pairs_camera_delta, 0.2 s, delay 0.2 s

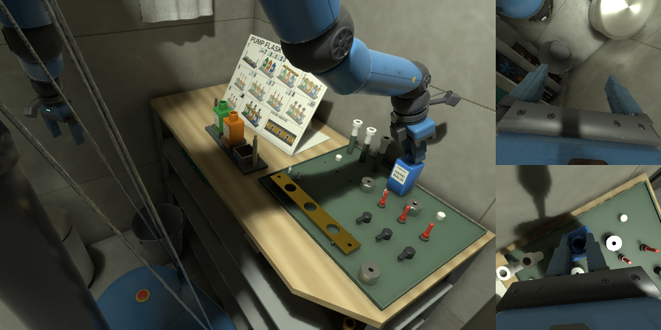R 422 -30 766, 40 66 64, 24 60 -77, 26. L -592 -94 992, -2 79 61, -92 -26 30, 94. Base. Camera 1290, 2 -79 -61

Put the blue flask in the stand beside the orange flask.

R: position x=-65 y=-56 z=-16 rotation rx=+0.4 ry=-0.1 rz=+0.2 grip=-10 | L: position x=+0 y=+0 z=+0 | base forward=+0 left=+0 turn_left=+0.0
